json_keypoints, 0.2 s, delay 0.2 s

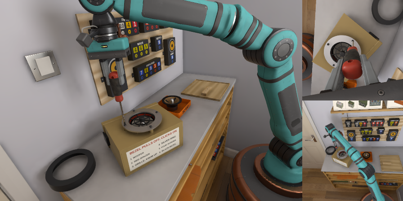R 697 454 1138, 0 0 -100, 96 30 0, 30. Camera 377 824 1301, 43 -78 -46, -90 -43 -10
{"arm": {"points": [697.2, 453.4, 1257.8, 673.4, 446.4, 1137.7, 721.3, 461.3, 1137.8]}}

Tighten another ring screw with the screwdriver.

{"arm": {"points": [698.8, 454.9, 1254.2, 677.7, 452.7, 1134.3, 718.6, 456.7, 1134.1]}}
